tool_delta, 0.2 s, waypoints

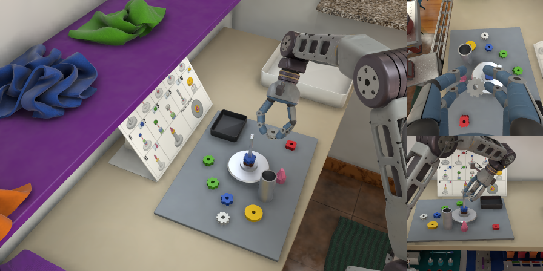R 198 800 818, -26 79 -56, -91 0 42, 28, tips 18 -22 147, 18 22 146, -18 25 147, -18 -24 147. Base. Camera 1821, 0 71 71, 100 1 0

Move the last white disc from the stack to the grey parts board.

R460476522500500500501t500500500i500500501m500491497r500507497 B500500500
